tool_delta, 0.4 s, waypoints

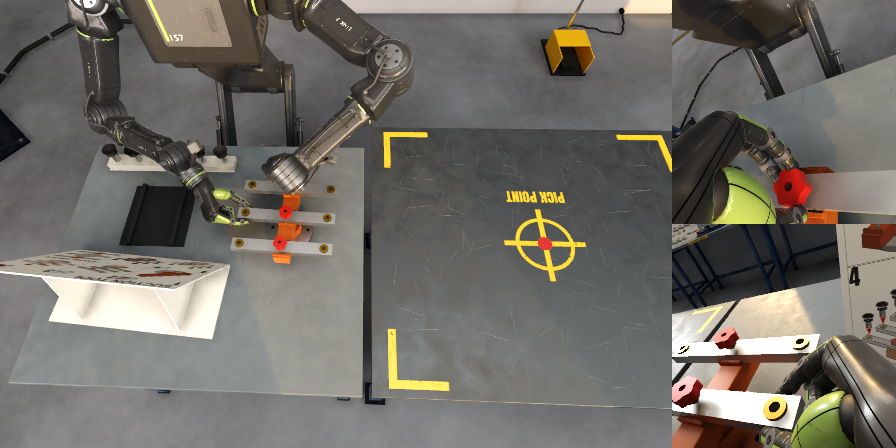R -256 883 478, 84 54 -6, -7 1 -100, 13, tips 16 26 124, 17 65 125, 6 45 63, -10 43 56, -22 42 51. L -143 861 555, -1 100 -1, 39 0 -92, 25, tips 15 -26 124, 24 -67 126, 6 -65 125, -10 -41 57, -22 -41 52. Base. Camera 965, -2 89 45, 100 3 0

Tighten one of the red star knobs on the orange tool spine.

R500500500500500500487t504534486i504468485m500500500r500500500l501499501 L500499500500500597485t502484496i498511497m500506498r499498498l500499499 B500500500
